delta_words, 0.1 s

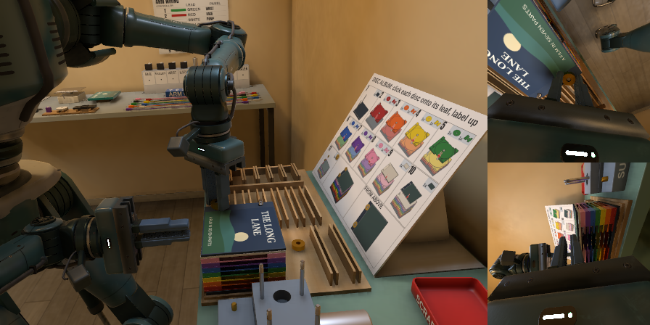R -112 313 481, 100 -1 7, 1 99 -11, 8. L -63 315 577, 0 100 0, -71 0 71, 22. Base. Camera 421, -2 39 92, 100 5 0

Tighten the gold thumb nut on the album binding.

R right 0 open 1 L left 1 cw 3 close 22 B500500500
